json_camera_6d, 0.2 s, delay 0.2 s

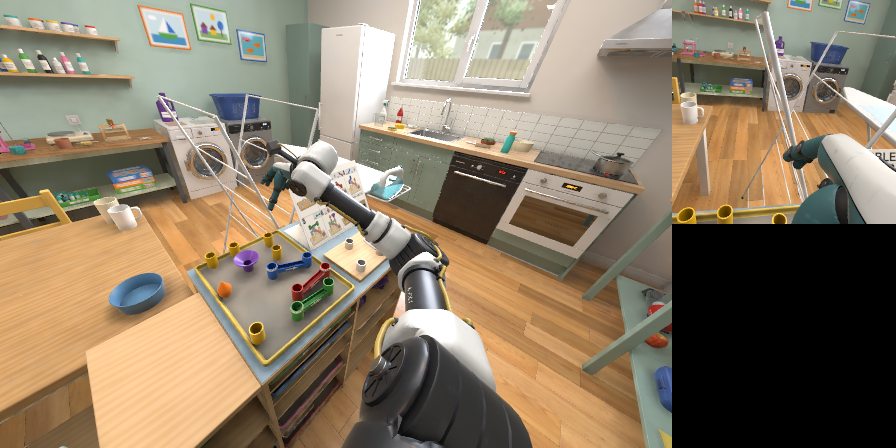R -200 -90 662, -59 67 44, -33 -70 63, 96, tips 15 -12 123, 23 106 124, 6 106 125, -10 40 67, -21 39 60. Base. Head -57 31. Camera 1419, 6 -83 -56
{"arm": {"position": [-0.200, -0.090, 0.662], "rotation": [-0.734, -0.235, -0.637, -0.327, -0.700, 0.635], "gripper": 0.096, "thumb": [0.015, -0.012, 0.123], "index": [0.023, 0.106, 0.124], "middle": [0.006, 0.106, 0.125], "ring": [-0.010, 0.040, 0.067], "little": [-0.021, 0.039, 0.060]}, "base": [0.000, 0.000, 0.000], "head": [-1.001, 0.549]}

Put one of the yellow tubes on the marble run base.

{"arm": {"position": [-0.228, -0.047, 0.690], "rotation": [-0.729, -0.322, -0.604, -0.328, -0.611, 0.721], "gripper": 0.096, "thumb": [0.015, -0.012, 0.123], "index": [0.023, 0.106, 0.124], "middle": [0.006, 0.106, 0.125], "ring": [-0.011, 0.040, 0.067], "little": [-0.021, 0.039, 0.060]}, "base": [0.000, 0.000, 0.000], "head": [-1.000, 0.549]}
